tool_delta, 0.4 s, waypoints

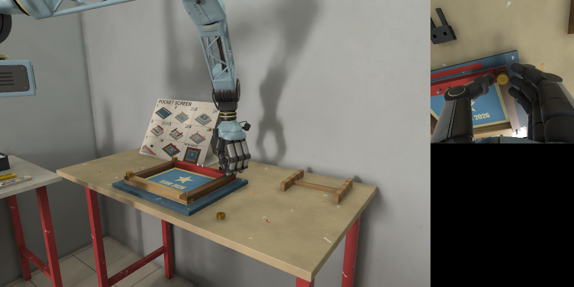R 45 366 1080, 2 100 -3, 58 -3 -82, 31, tips 0 -28 176, 30 25 178, 0 26 178, -30 26 178. Camera 433, -1 25 97, 100 2 0

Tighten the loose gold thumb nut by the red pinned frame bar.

R498501500501502421501t500499499i500500500m500501500r500500500
